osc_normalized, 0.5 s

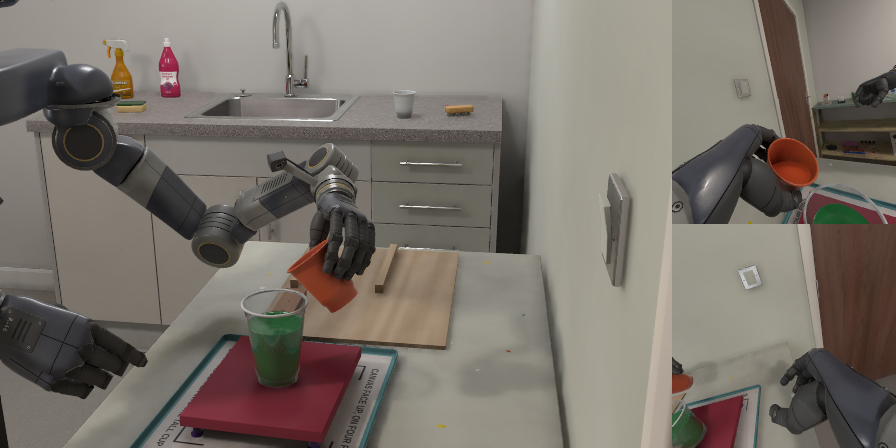R 447 -304 243, 28 74 -62, 94 -35 0, 18, tips 15 24 124, 15 70 125, 7 44 74, -10 40 66, -22 39 59. L 559 36 218, -6 -68 -73, -64 59 -49, 55, tips 15 -13 124, 21 -83 125, 4 -82 125, -13 -78 121, -28 -78 109. Base. Camera 903 -991 646, -28 91 -31, 96 29 -2

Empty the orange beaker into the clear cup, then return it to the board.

[0.000, 0.000, 0.000, 0.000, 0.000, 0.000, 0.63, 0.000, 0.000, 0.000, 0.000, 0.000, 0.000, 0.000, 0.000, 0.000, 0.000, 0.000, 0.000, 0.000, 0.000, 0.000, -0.041, -0.002, 0.004, 0.033, -0.280, 0.004, 0.17, 0.000, 0.000, 0.000, 0.000, 0.000, 0.000, 0.000, 0.000, 0.000, 0.000, 0.000, 0.000, 0.000, 0.000, 0.000, 0.000, 0.000, 0.000]
